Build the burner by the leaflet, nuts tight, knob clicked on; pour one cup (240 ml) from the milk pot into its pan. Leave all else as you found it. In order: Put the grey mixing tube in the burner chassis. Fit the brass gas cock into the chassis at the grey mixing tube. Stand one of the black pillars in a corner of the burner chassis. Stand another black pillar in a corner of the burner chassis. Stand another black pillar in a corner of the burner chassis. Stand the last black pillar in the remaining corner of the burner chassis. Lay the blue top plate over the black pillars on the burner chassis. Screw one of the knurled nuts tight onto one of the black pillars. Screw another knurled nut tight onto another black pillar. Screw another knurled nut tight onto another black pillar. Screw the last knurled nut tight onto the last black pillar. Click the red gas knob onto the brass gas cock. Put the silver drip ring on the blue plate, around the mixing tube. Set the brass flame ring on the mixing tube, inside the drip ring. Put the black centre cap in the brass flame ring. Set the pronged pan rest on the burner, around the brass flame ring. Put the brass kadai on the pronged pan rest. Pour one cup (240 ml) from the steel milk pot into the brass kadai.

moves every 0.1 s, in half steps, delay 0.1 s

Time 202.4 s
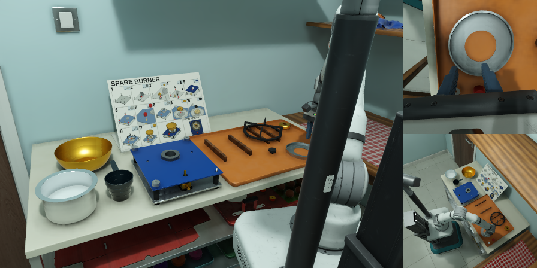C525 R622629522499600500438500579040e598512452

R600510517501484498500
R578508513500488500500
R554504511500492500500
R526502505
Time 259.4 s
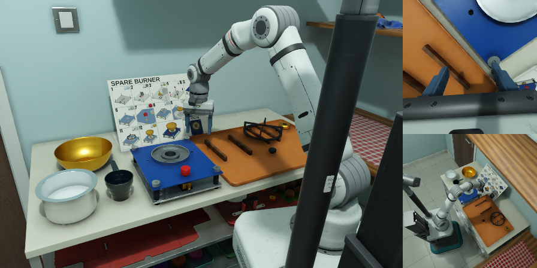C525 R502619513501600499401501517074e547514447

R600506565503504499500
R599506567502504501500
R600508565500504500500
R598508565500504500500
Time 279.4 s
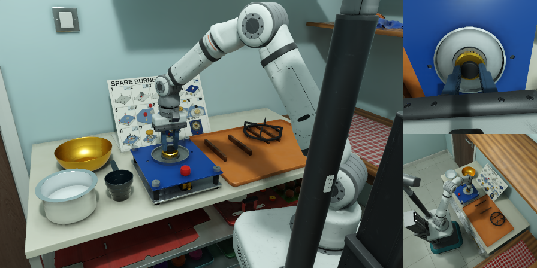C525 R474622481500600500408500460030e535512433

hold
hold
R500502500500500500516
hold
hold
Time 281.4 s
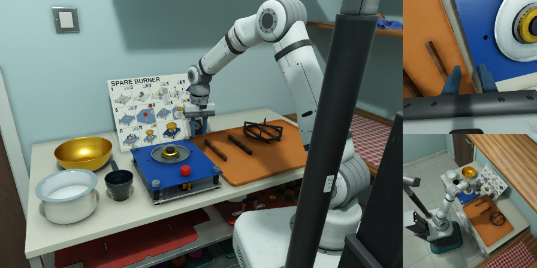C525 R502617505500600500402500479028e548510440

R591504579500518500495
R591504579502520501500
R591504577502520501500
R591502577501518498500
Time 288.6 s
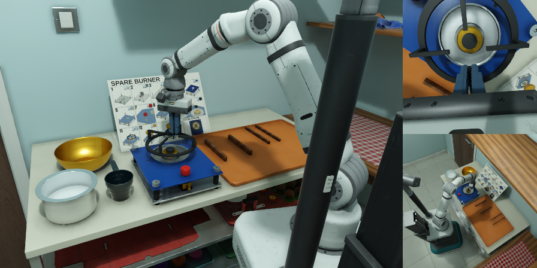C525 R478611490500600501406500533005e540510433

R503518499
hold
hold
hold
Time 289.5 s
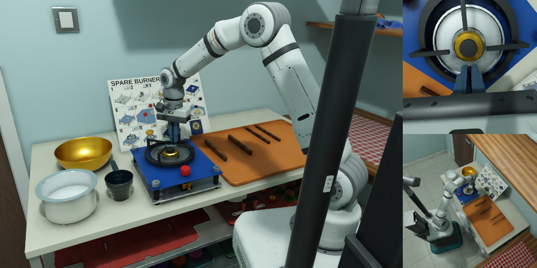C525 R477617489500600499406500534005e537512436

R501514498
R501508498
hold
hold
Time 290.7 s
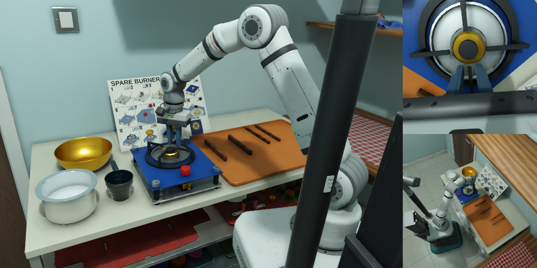C525 R478621489500600499406500534020e536513437

R500486500
R496470499
R478448496501502503500
R452440491504504508505
R421454485505504510500
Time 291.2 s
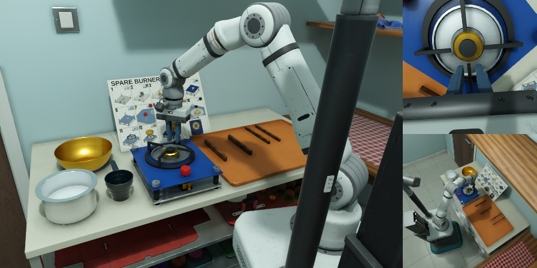C525 R476615489499600499406500534020e537512435

R399478479506506513500
R385498476505506515500
R383500476507508517500
R385498476507508517500
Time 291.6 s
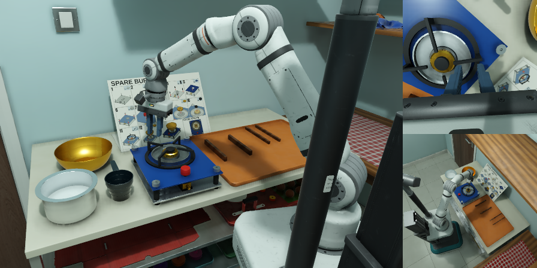C525 R457609485491600503408491537025e531514433

R385500476507506515500
R385502478509506516500
R389506478509506516500
R407528480507506515500
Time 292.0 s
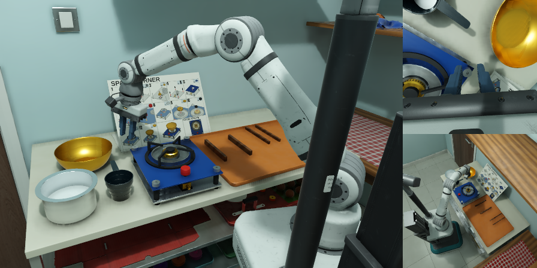C525 R434609480481598509411479541025e521521431

R431550486505504510500
R462554495
R484540497
R498520499501500503500
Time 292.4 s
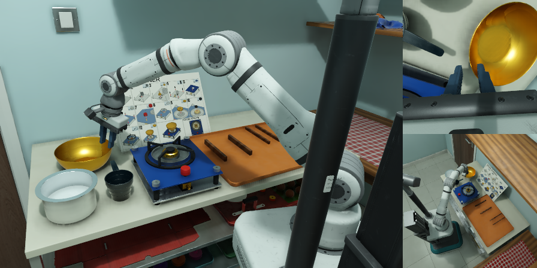C525 R419617477475596513414472543025e512529430

hold
hold
R502500501
hold
hold
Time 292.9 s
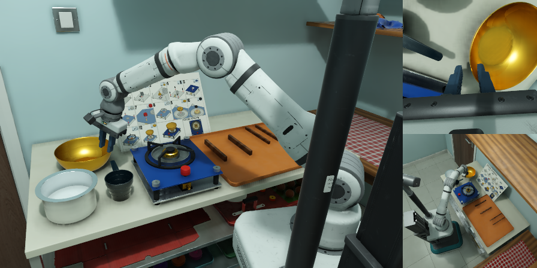C525 R419620477474596513414471543025e512530431

R497508501
R492520504
R487540506
R485552507
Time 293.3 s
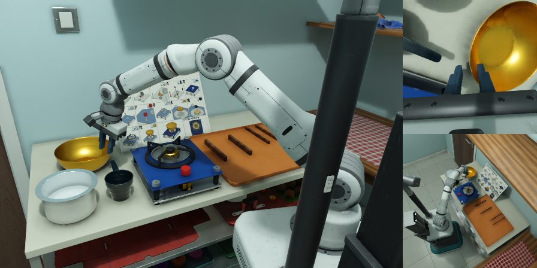C525 R418622478474596513414471543025e511531431

R485554507
R487548506
R490536505
R494524504
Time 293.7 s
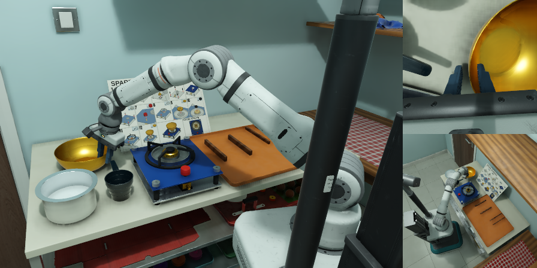C525 R415633479474596513414471543025e507538433

R497512501
hold
hold
R500500500
hold
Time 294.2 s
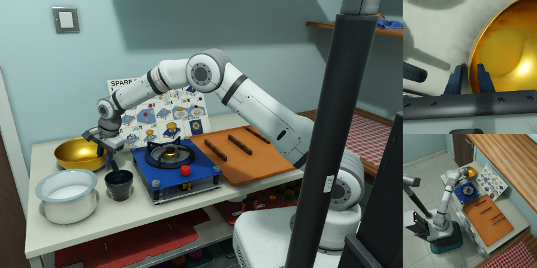C525 R414635479474596513414471543025e505540434

R500500500500500500475
hold
hold
hold
hold
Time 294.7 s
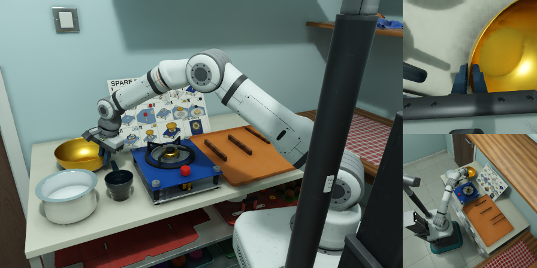C525 R414635479474596513414470543005e505540434

hold
hold
R500500500499500497500
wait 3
R500486500
R500468500
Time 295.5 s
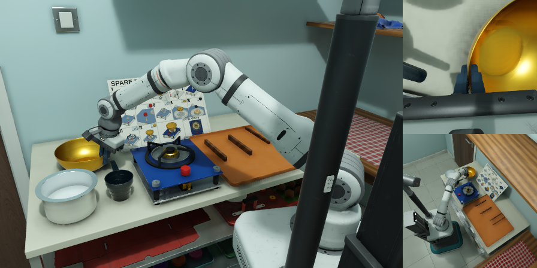C525 R414635479473595513415470543004e505540434

R500436500
R497404501
R500380500
R502378501
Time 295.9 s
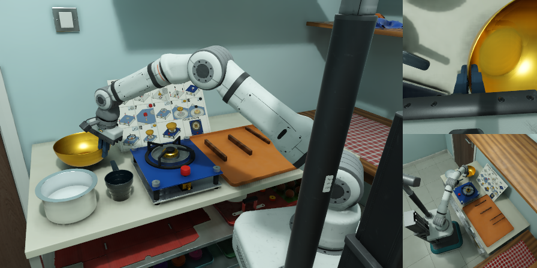C525 R415625479476596512414473543004e507537433

R520386497502502505500
R543404494502504505500
R577438487501506503500
R602474483501508503500
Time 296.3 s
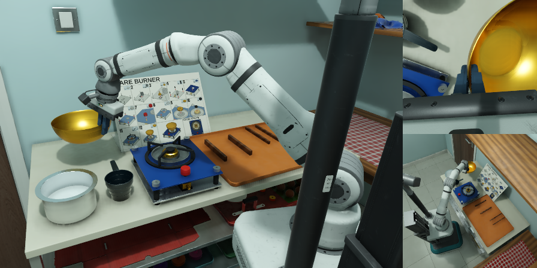C525 R419603479475596513415472544004e514527430

R615498481501508503500
R616502480501508503500
R615504481501508503500
R613504481501510503500
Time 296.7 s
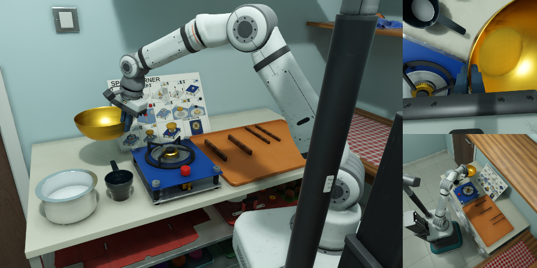C525 R440601475476596514417472549004e530512424

R615502481501510503500
R616500480502508501500
R616502480502508501500
R613502481501508503500
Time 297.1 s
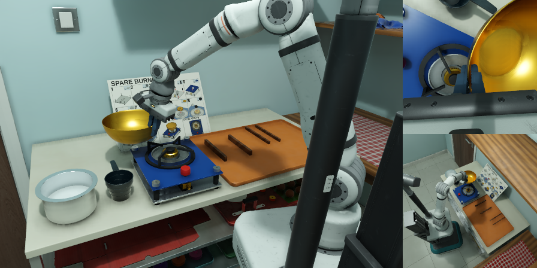C525 R463602471477596516421472554004e546502418

R608502483501508503500
R599502484502508501500
R574500488502506501500
R548498491
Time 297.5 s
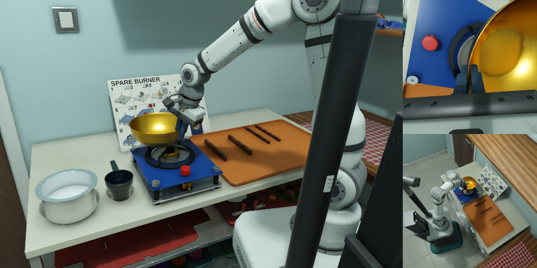C525 R486604468478596517424472559004e561496411

R520498497
R507498498
hold
R499494502503502503500
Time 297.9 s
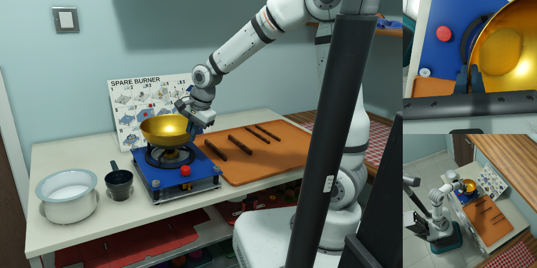C525 R492604467478596517424473560004e565495409

R499494502504502506500
hold
hold
hold
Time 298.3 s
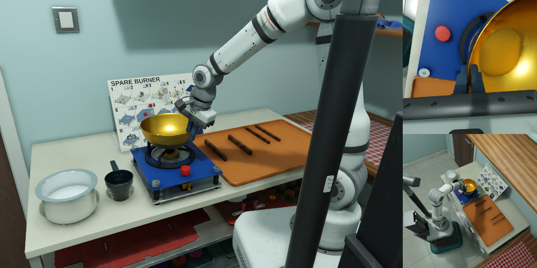C525 R492604467477596518425471560004e565495409

R499506502
R499516502
R499520502
R500514500
R500506500
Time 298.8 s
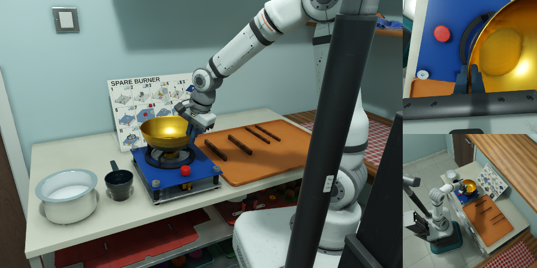C525 R492607467478596518425471560004e563496410

hold
hold
R500502500499500497521
hold
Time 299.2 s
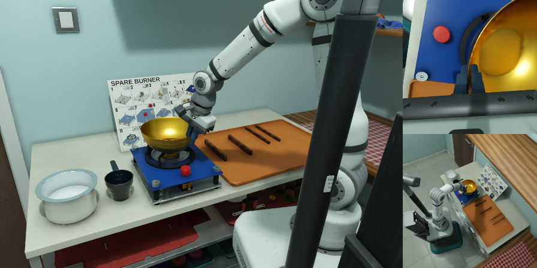C525 R492608467476595519426470560004e563496410

hold
hold
hold
hold
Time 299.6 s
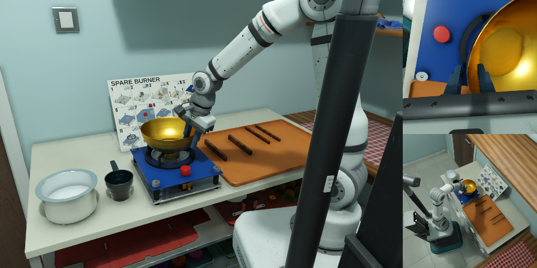C525 R492609467477596518425471560025e563496411

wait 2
R505486498
R508468494
R514440490
R514420484500498500500
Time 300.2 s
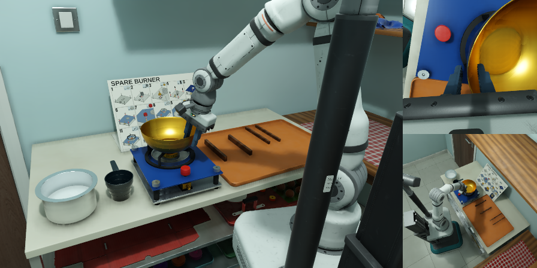C525 R492606467478596518425471560025e565495409

R496414475499488497500
R472424467496476494508
R438454454493458491500
R416482443492446487500
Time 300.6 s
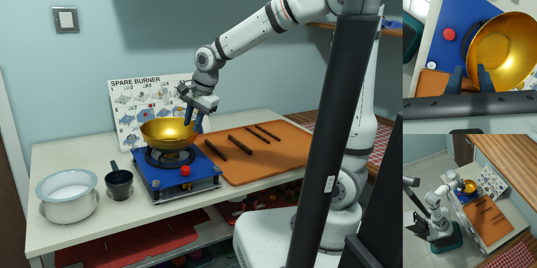C525 R492590462478596515420473554025e572493403

R406498435495440485500
R405502434495438485500
R406502435496438486500
R406502437497440484500
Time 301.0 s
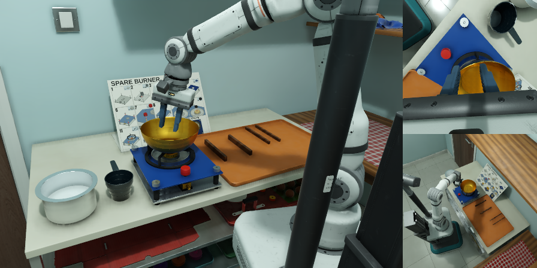C525 R474588450484599504403483519033e560496407

R408502437500440483500
R407500439502438484500
R407500439503438484500
R407500439505440485500
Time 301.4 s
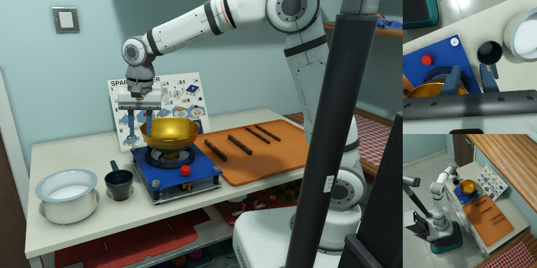C525 R455588437495600499403495477033e542502409

R406500441507440487500
R407500444508440488500
R406500443508440488500
R406500443510440489500
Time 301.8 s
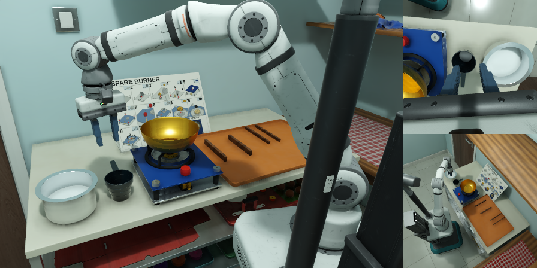C525 R436588425505600504421507439033e523512406

R404500442512438489500
R403502444513438492500
R402510446515440495500
R407522450514444496500
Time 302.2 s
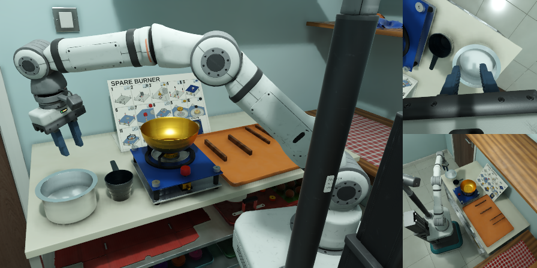C525 R417588413509598516455518412033e505528399

R434554464511460498500
R463586478506478500500
R485602495502492501500
R494596498
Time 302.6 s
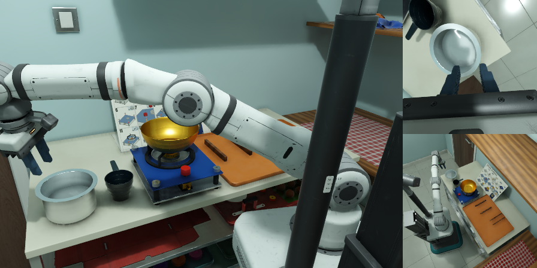C525 R403598405505596526483526405033e493545393

R500576500
R502548501
R502520501
hold
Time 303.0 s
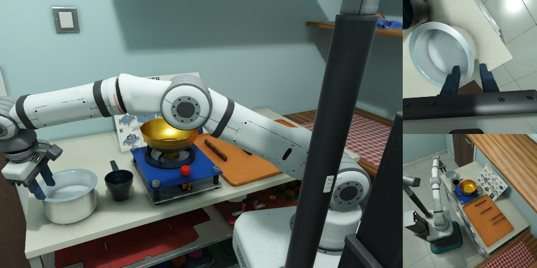C525 R403614405505596526484526405033e492547393

hold
hold
hold
R499510502
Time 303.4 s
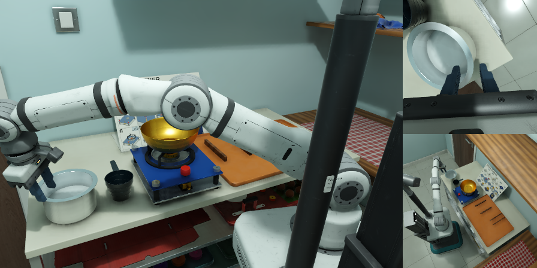C525 R403615405505597526483526405033e492547393

R501524504
R502544511
R503556516
R505560517500498500500
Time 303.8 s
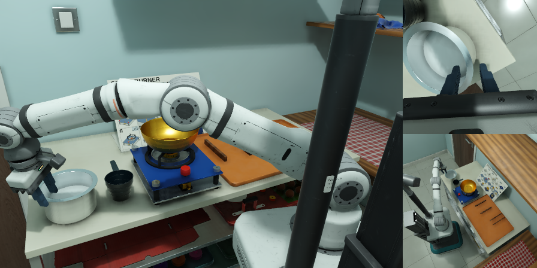C525 R403621407505597526483526405033e492548393

R504556514
R502542511
R502528507
R501512504
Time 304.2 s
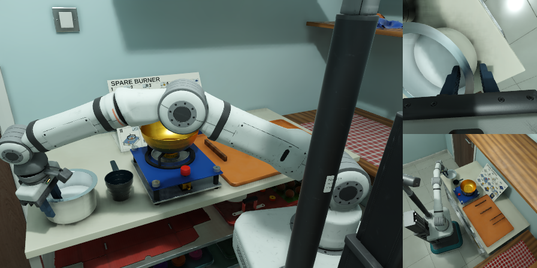C525 R404631409505597526484526405033e491550395

hold
R500500500
hold
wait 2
R500500500500500500466
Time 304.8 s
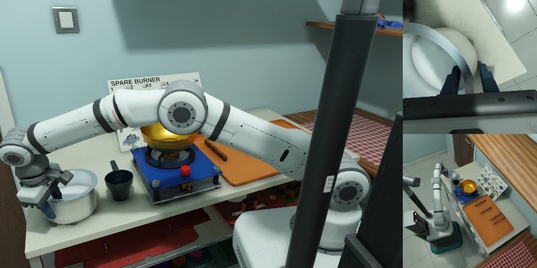C525 R404632409504597526484526405033e491550395

hold
hold
hold
hold
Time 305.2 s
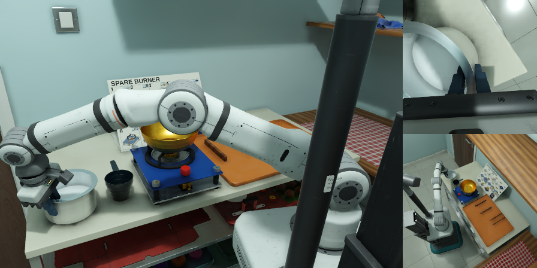C525 R404632410504597526484526405016e491550395

hold
hold
hold
R500486500
